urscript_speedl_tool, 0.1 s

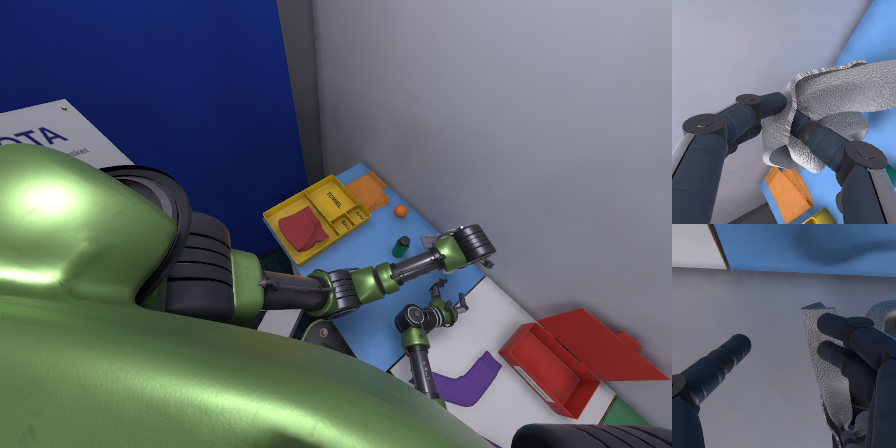R 414 815 193, 61 39 69, -77 7 64, 49, tips 0 -34 145, 12 33 146, -12 33 147. L 413 670 319, 51 60 62, -27 80 -54, 5, tips 0 6 145, 12 -7 147, -12 -24 147. Base. Camera 934, 0 87 50, 100 0 0

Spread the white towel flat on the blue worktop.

speedl(in_tool([-0.015, 0.080, 0.044, 0.20, -0.25, -0.09]), a=5) # right
rq_move(155) # right
set_thumb([0.000, 0.000, 0.000]) # right
set_index([0.000, 0.000, 0.000]) # right
set_middle([0.000, 0.000, 0.000]) # right
speedl(in_tool([0.016, 0.001, -0.001, 0.00, -0.04, -0.04]), a=5) # left
rq_move(255) # left
set_thumb([0.000, 0.000, 0.000]) # left
set_index([0.000, 0.000, 0.000]) # left
set_middle([0.000, 0.000, 0.000]) # left
set_base([0.000, 0.000, 0.00])
